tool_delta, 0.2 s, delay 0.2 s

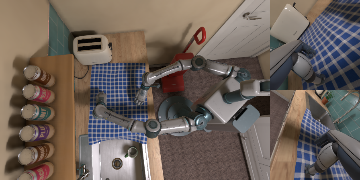R 53 1159 183, -9 99 -9, -36 -12 -93, 70, tips 14 5 122, 21 90 123, 4 90 123, -12 91 119, -28 91 104. L -232 1143 179, -11 99 0, 5 1 -100, 70, tips 15 -5 122, 21 -90 123, 4 -90 123, -13 -91 119, -28 -91 104. Camera 1358, 0 98 22, 100 0 0

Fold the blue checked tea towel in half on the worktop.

R500498512500500500499t500500500i500500500m500499500r499499500l499499500 L500500500500500500500t500499500i500500499m500499500r500500500l500500500
